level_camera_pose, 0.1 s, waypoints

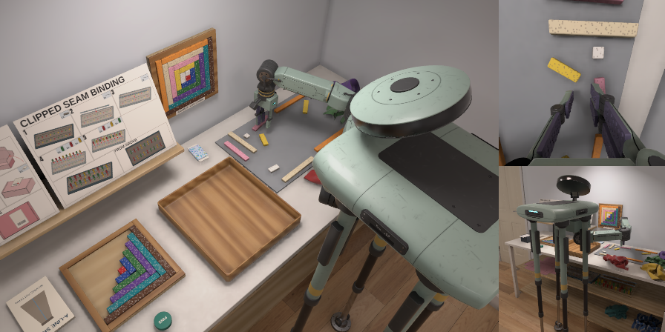R 86 1135 1280, 0 100 0, -73 0 68, 29. Base. Camera 1203, 2 74 67, 100 -2 0
R521784570500600500427500568029 B500500500

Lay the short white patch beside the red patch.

R521784570500600500427500569029 B505522500
